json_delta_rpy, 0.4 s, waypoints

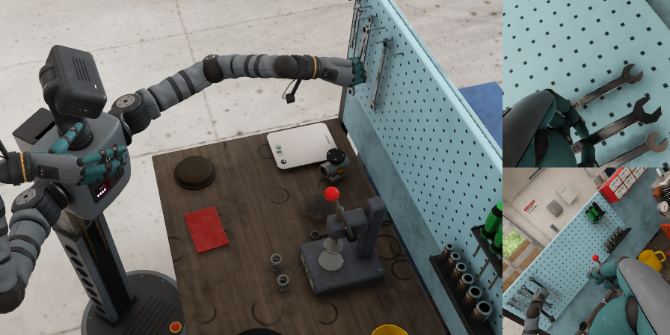R 259 -93 636, 6 98 -18, 100 -7 -4, 96, tips 15 -12 123, 21 106 124, 4 106 125, -13 107 122, -28 104 102. L 559 580 447, 23 95 -21, -97 24 2, 1, tips 18 -34 107, 19 -56 108, 7 -45 63, -10 -43 56, -22 -41 51. Camera 921 -593 1481, -33 54 -77, 86 50 -2

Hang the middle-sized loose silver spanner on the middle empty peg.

{"right": {"position": {"x": 0.1, "y": -0.4, "z": 0.0}, "rotation": {"roll": 0.0, "pitch": -0.1, "yaw": 0.0}}, "left": {"position": {"x": 9.4, "y": 7.8, "z": -2.0}, "rotation": {"roll": -0.3, "pitch": -0.1, "yaw": 0.2}, "grip": 0.00, "thumb": {"thumb_x": 0.0, "thumb_y": -5.7, "thumb_z": -3.8}, "index": {"index_x": 0.2, "index_y": 4.1, "index_z": -1.6}, "middle": {"middle_x": 0.0, "middle_y": -0.2, "middle_z": 0.7}, "ring": {"ring_x": -0.1, "ring_y": -0.4, "ring_z": 0.3}, "little": {"little_x": 0.6, "little_y": -0.2, "little_z": 0.7}}}
